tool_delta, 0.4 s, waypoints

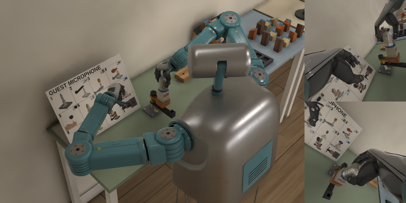R 49 1151 1376, 0 100 0, -56 0 83, 36, tips 15 21 124, 24 72 125, 7 73 125. L -137 1156 1269, 26 89 38, 11 36 -93, 37, tips 15 -20 125, 24 -73 125, 6 -73 125. Base. Camera 1379, 0 68 73, 100 0 0

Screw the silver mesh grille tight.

R501499500499500591499t500499500i500501500m500501500 L500500500500500500499t500500500i500501500m500500500
